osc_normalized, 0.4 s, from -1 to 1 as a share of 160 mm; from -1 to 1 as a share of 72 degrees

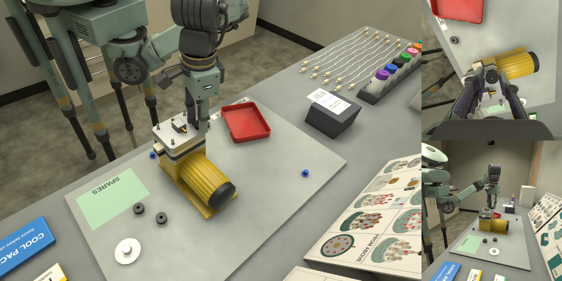R 620 -142 182, -1 0 -100, 85 -52 -1, 30. Base. Camera 879 -473 574, -38 56 -74, 81 58 2

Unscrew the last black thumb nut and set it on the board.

[-0.003, -0.003, -0.001, -0.004, 0.001, -0.705, 0.51, 0.000, 0.000, 0.000]
